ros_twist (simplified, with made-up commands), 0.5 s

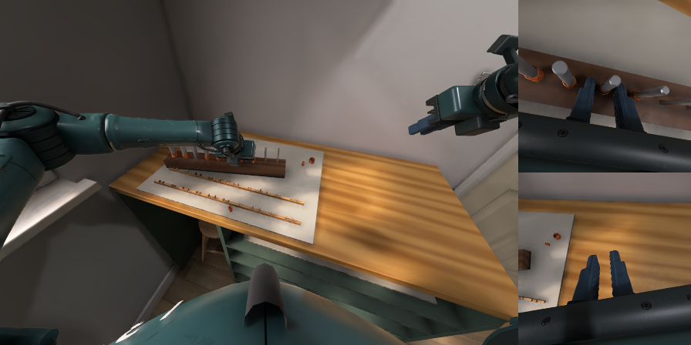R 473 -349 232, 64 0 -76, 0 -100 0, 15. L 583 75 57, 61 -7 -79, -10 -100 1, 25. Base. Head 1 42. Camera 113 2 417, 74 2 -67, 3 -100 0

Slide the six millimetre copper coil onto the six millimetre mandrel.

right_twist: {linear: {x: 0.000, y: 0.000, z: 0.000}, angular: {x: 0.00, y: 0.00, z: 0.00}}
right_gripper: {position: 0.015}
left_twist: {linear: {x: -0.099, y: -0.036, z: 0.087}, angular: {x: 0.00, y: 0.00, z: -0.05}}
left_gripper: {position: 0.025}
cmd_vel: {linear: {x: 0.000, y: 0.000}, angular: {z: 0.000}}
head: {pan: 0.00, tilt: 0.00}
